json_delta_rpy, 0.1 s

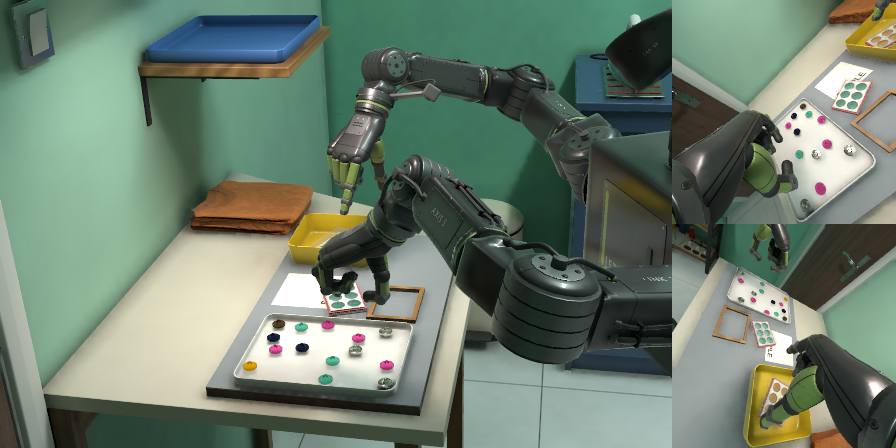R 369 -409 135, 0 0 -100, 73 68 0, 72, tips 15 -12 123, 15 105 124, 6 43 74, -10 40 66, -21 39 60. L 462 -91 117, 3 -2 -100, -82 57 -4, 18, tips 17 -24 106, 17 -70 108, 7 -44 74, -10 -40 66, -21 -39 60. Base. Camera 685 1013 752, -17 -89 -42, -98 21 -5

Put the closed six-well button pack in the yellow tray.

{"done": true}
